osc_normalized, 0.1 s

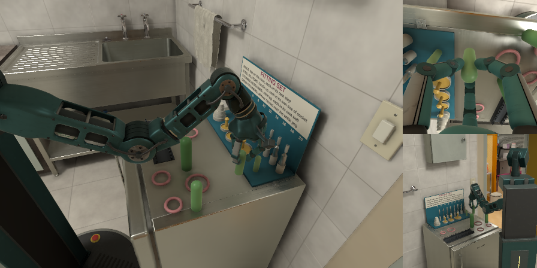R 602 247 129, -1 0 -100, -99 -17 1, 20, tips 0 -19 152, 15 9 152, -16 9 152. Base. Camera 600 -256 588, -19 77 -61, 97 25 2

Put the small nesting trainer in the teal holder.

[0.072, 0.095, 0.054, 0.003, -0.001, 0.030, 0.93, 0.000, 0.000, 0.000, 0.000, 0.000, 0.000, 0.000, 0.000, 0.000, 0.000, 0.000, 0.000]
